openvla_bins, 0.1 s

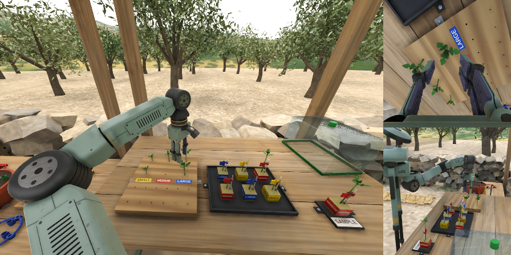R -47 118 559, 0 89 46, -54 38 -75, 47. Base. Camera 478, 0 -89 -46

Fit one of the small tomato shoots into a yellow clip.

110 132 130 128 128 128 99 128 128 128
